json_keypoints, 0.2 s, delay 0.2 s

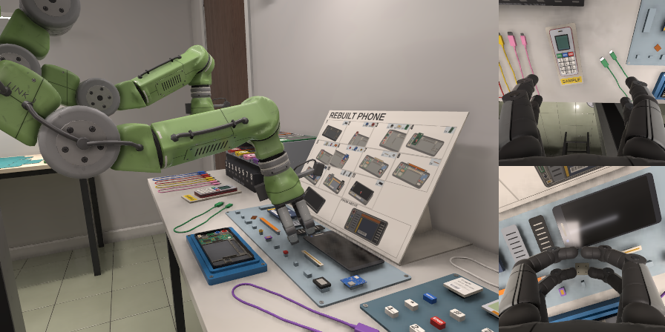R 520 -142 26, 29 -9 -95, -29 -96 0, 3, tips 18 -12 128, 18 7 127, -18 16 131, -18 -16 131. L 432 289 173, 0 0 -100, 0 -100 0, 126, tips 18 74 147, 18 -74 147, -18 -74 147, -18 74 147. Base. Camera 207 -693 303, 34 92 -19, 93 -36 -5
{"right": {"points": [484.3, -131.1, 139.9, 522.8, -130.9, 25.7, 516.2, -152.7, 25.7], "thumb": [18.4, -12.2, 127.8], "index": [18.4, 6.6, 126.6], "middle": [-18.4, 16.1, 131.1], "ring": [-18.4, -15.9, 131.0]}, "left": {"points": [432.0, 289.2, 292.8, 431.9, 216.2, 172.7, 432.0, 362.3, 172.9], "thumb": [18.4, 74.0, 146.6], "index": [18.4, -74.1, 146.5], "middle": [-18.4, -74.1, 146.5], "ring": [-18.4, 74.1, 146.5]}, "base": [0.0, 0.0, 0.000]}

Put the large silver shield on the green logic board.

{"right": {"points": [455.7, -105.8, 147.9, 489.3, -117.9, 32.8, 477.0, -137.2, 33.5], "thumb": [18.4, -12.3, 128.3], "index": [18.4, 6.4, 126.5], "middle": [-18.4, 6.1, 126.1], "ring": [-18.4, -6.0, 126.0]}, "left": {"points": [431.5, 289.5, 292.9, 431.5, 216.5, 172.8, 431.6, 362.6, 172.9]}, "base": [0.1, 0.0, 0.000]}
